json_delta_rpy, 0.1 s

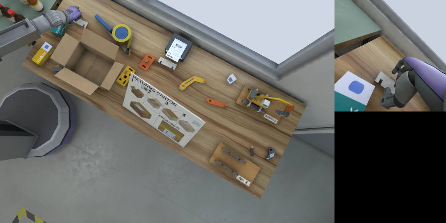R 731 -257 18, -4 0 -100, 100 0 -4, 22, tips 16 19 106, 16 77 105, 6 36 87, -8 31 79, -18 32 71. Base. Camera 344 -1035 1416, 10 4 -99, 44 -90 1

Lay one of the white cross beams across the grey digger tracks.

{"arm": {"position": {"x": 0.1, "y": 0.4, "z": -1.5}, "grip": 0.24}}
